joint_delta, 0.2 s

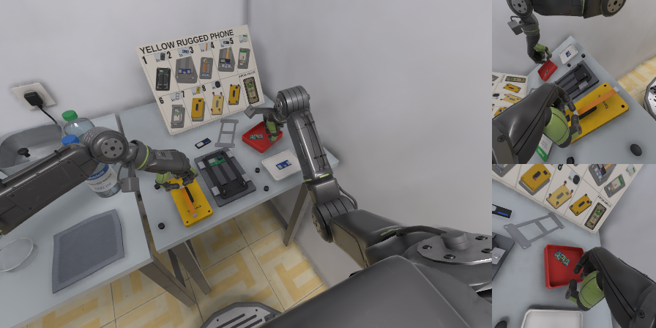R joints 33 16 1 93 9 -92 9, 570 -322 42, -4 0 -100, 98 -20 -4, 4, tips 18 33 106, 18 61 107, 6 43 73, -10 40 65, -21 39 59. L joints 73 27 -81 89 92 -57 -29, 480 -3 47, 0 0 -100, -11 99 0, 2, tips 18 -34 106, 19 -57 108, 7 -45 64, -10 -42 56, -22 -42 51. Torso joints 361. Base. Head -23 49. Camera 95 -31 536, 60 -26 -76, -39 -92 0

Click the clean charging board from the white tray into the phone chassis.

R444529531590576440445499t500500501i500500501m500500501r500500501l500500501 L500500500499500500500498t500497499i501504498m500500500r500500500l501501500 B500500500
